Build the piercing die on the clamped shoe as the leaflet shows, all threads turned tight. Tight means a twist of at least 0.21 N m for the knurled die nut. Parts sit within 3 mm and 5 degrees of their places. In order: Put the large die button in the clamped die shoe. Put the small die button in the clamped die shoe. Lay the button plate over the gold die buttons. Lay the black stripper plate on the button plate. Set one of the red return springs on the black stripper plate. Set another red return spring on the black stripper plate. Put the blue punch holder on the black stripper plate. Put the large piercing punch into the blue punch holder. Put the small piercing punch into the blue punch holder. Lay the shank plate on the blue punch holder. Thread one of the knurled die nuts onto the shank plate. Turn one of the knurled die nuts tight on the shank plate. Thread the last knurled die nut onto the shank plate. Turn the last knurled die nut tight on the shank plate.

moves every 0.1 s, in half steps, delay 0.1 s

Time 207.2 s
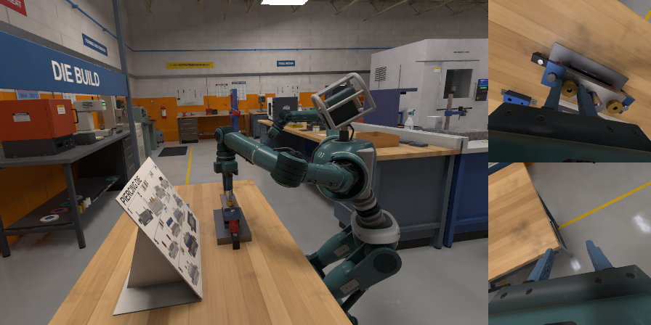C513 R524569631436577506509500600062e628534654 L483586483500600500517500402029e530551427

L499500503500544500500
L499500503500520500500
hold
hold
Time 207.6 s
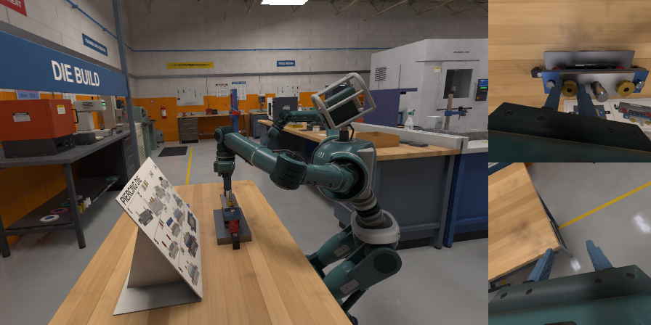C513 R523569631436577506509500600062e628534654 L483586483500600500492500400029e530552428

L501500502500502500510
L501500502500502500509
hold
hold
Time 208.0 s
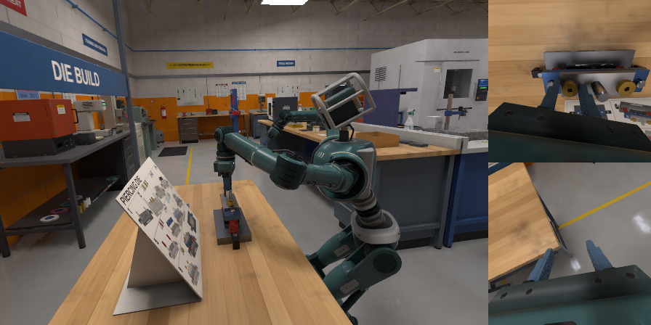C513 R524569631436577506509500600062e628534654 L483586484500600500491500400038e529552428

hold
hold
L500486500e501488504
L502470499500498500500e504480505
L509448496501490502500
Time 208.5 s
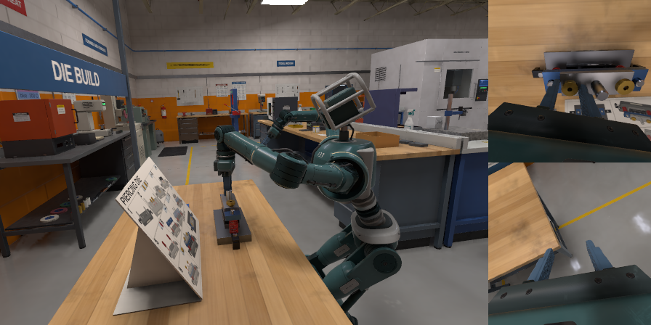C513 R523569631436577506509500600062e628534654 L483583484500600500491500400038e530550428

L522436492500480500500
L539438485500472500500
L554448480500468500500e535476478
L563456474500466500500e544476470
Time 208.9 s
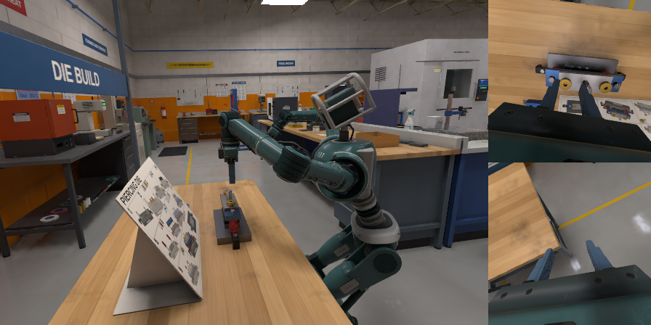C513 R523569631436577506509500600062e628534654 L491571481500600500509500400038e534545426

L567458473500466500500e546478470
L567462473501466497500e543488471
L567466475501466497500e543488473
L556472479499472498500e541486478
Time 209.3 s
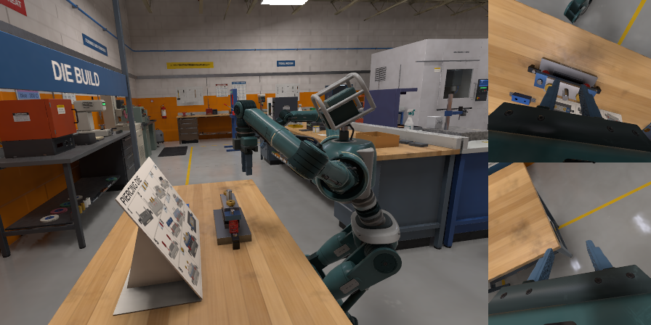C513 R523569631436577506509500600062e628534654 L505563475500600500533500406038e544542420

L541478484500480500500e535484485
L521488492e519490493
Le506496500
L500500500499500498500
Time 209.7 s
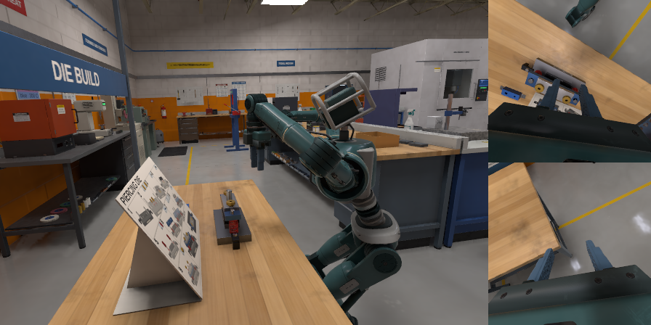C513 R524569631436577506509500600062e628534654 L511560473500600500541500409038e548540418

hold
hold
hold
hold
